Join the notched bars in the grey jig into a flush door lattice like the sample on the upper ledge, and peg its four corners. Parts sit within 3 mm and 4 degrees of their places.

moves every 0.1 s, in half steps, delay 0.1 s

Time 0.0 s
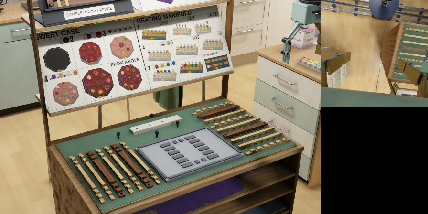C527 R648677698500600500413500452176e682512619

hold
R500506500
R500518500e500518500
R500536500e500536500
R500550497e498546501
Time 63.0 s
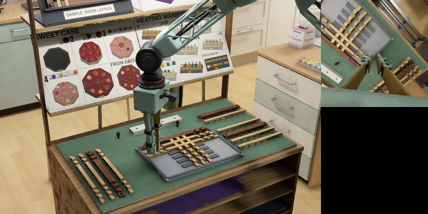C527 R488719590501600501451501413018e582568569

R442500455500536503500
R442502455500536503500
R440500456498536504500
R442500455498536504500
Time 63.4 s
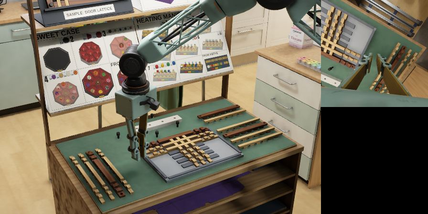C527 R476718580501600501429501429018e575575564

R442506457500536503500
R447512458500532503500
R463524471498522501500
R481528487500510503500
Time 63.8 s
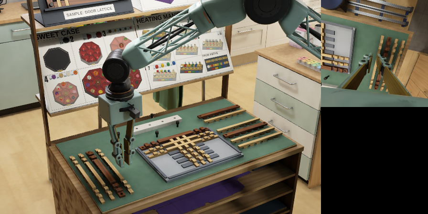C527 R465720571501600501414501449018e568584560

R493524498498504504500
R502510499
R501502502
hold
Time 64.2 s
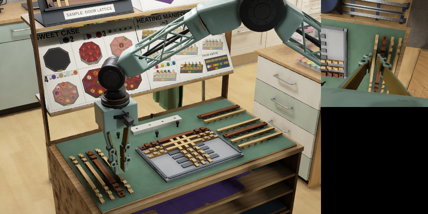C527 R463724570500600500412500452018e568585560

hold
hold
R500520500
R500538500
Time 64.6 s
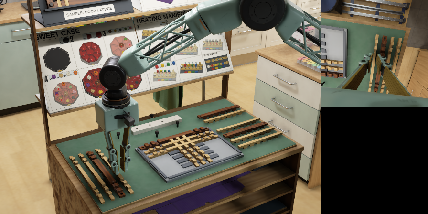C527 R463724570500600500412500452018e567585560

R500542500
R500524500
R500510500
hold
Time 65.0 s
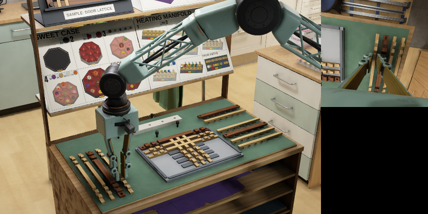C527 R463731570500600500412500452018e566588560

hold
R500500500500500500482
hold
hold
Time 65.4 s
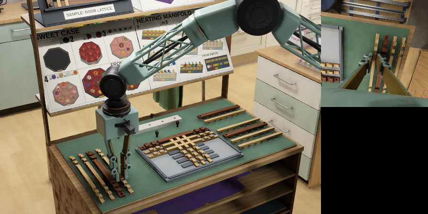C527 R463731570500600500412500452011e565588560

hold
hold
hold
R503458500500498500500
R509424505500494500500
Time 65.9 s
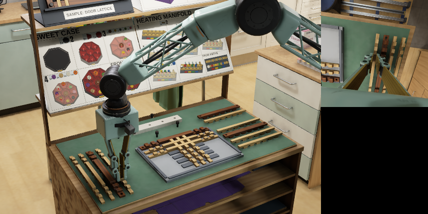C527 R463731570500600500413500452011e566587560

R531426519500482500500
R550466532500470497500
R562492540500464497500
R563494541500464497500
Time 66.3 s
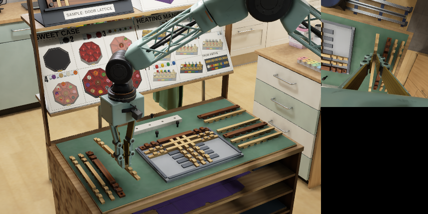C527 R471719575499600500421499438011e575575563

R564500540500462497500
R563500541500462497500
R564500540500462497500
R564498540500464497500
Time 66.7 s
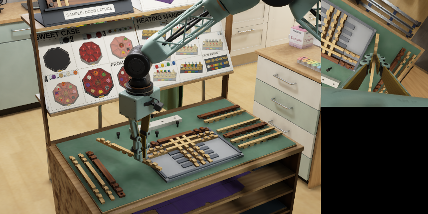C527 R484719584499600500442499419011e582567568

R562500540500464497500
R562500540500462497500
R564500540502462496500
R564500540503464497500
